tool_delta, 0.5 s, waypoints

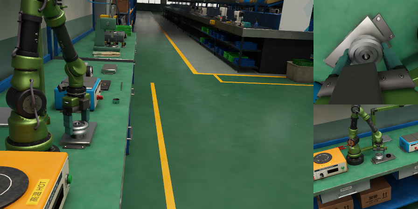R -267 452 1054, 0 100 0, -48 0 -88, 76. Camera 1353, 2 31 95, 100 -5 0

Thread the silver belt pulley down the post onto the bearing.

R500500503500500500518
